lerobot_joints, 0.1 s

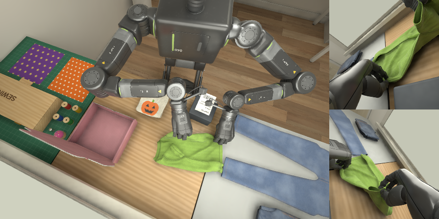R joints 90 20 -85 117 46 -83 73, 446 47 122, 7 3 -100, 91 41 7, 0, tips 16 49 120, 25 56 125, 3 55 124, -13 52 122, -28 53 109. L joints 45 63 -64 136 14 -75 75, 423 222 14, 18 0 -98, -98 -2 -18, 0, tips 17 -46 121, 23 -59 126, 4 -53 123, -13 -53 122, -27 -55 110. Torso joints 207. Base. Camera 613 -1 779, -36 -8 -93, -19 98 -1
{"right_j1.pos": 90.1, "right_j2.pos": 20.2, "right_j3.pos": -84.9, "right_j4.pos": 117.5, "right_j5.pos": 45.7, "right_j6.pos": -82.7, "right_j7.pos": 72.9, "right_grip.pos": 0, "right_thumb_x.pos": 15.8, "right_thumb_y.pos": 48.5, "right_thumb_z.pos": 120.1, "right_index_x.pos": 25.4, "right_index_y.pos": 56.4, "right_index_z.pos": 124.8, "right_middle_x.pos": 3.3, "right_middle_y.pos": 55.1, "right_middle_z.pos": 124.2, "right_ring_x.pos": -12.9, "right_ring_y.pos": 51.5, "right_ring_z.pos": 121.9, "right_little_x.pos": -27.9, "right_little_y.pos": 53.2, "right_little_z.pos": 109.4, "left_j1.pos": 45.0, "left_j2.pos": 63.3, "left_j3.pos": -63.9, "left_j4.pos": 136.4, "left_j5.pos": 13.8, "left_j6.pos": -74.6, "left_j7.pos": 75.1, "left_grip.pos": 0, "left_thumb_x.pos": 17.3, "left_thumb_y.pos": -46.4, "left_thumb_z.pos": 120.7, "left_index_x.pos": 22.5, "left_index_y.pos": -59.1, "left_index_z.pos": 125.5, "left_middle_x.pos": 4.1, "left_middle_y.pos": -53.4, "left_middle_z.pos": 123.1, "left_ring_x.pos": -12.6, "left_ring_y.pos": -53.0, "left_ring_z.pos": 122.0, "left_little_x.pos": -27.2, "left_little_y.pos": -54.8, "left_little_z.pos": 109.5, "t1.pos": 206.7, "forward.pos": 0.0, "left.pos": 0.0, "turn_left.pos": 0.0}

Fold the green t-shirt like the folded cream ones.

{"right_j1.pos": 90.2, "right_j2.pos": 20.3, "right_j3.pos": -84.9, "right_j4.pos": 117.5, "right_j5.pos": 45.8, "right_j6.pos": -82.6, "right_j7.pos": 72.9, "right_grip.pos": 0, "right_thumb_x.pos": 19.0, "right_thumb_y.pos": 70.1, "right_thumb_z.pos": 107.5, "right_index_x.pos": 19.6, "right_index_y.pos": 39.4, "right_index_z.pos": 116.6, "right_middle_x.pos": 4.2, "right_middle_y.pos": 47.4, "right_middle_z.pos": 120.5, "right_ring_x.pos": -12.9, "right_ring_y.pos": 51.8, "right_ring_z.pos": 121.8, "right_little_x.pos": -27.8, "right_little_y.pos": 53.6, "right_little_z.pos": 109.4, "left_j1.pos": 45.0, "left_j2.pos": 63.2, "left_j3.pos": -64.0, "left_j4.pos": 136.2, "left_j5.pos": 13.8, "left_j6.pos": -74.6, "left_j7.pos": 75.1, "left_grip.pos": 0, "left_thumb_x.pos": 19.2, "left_thumb_y.pos": -70.6, "left_thumb_z.pos": 106.9, "left_index_x.pos": 19.9, "left_index_y.pos": -38.1, "left_index_z.pos": 116.4, "left_middle_x.pos": 4.1, "left_middle_y.pos": -47.4, "left_middle_z.pos": 121.1, "left_ring_x.pos": -12.6, "left_ring_y.pos": -51.7, "left_ring_z.pos": 122.0, "left_little_x.pos": -27.2, "left_little_y.pos": -54.4, "left_little_z.pos": 109.5, "t1.pos": 206.6, "forward.pos": 0.0, "left.pos": 0.0, "turn_left.pos": 0.0}
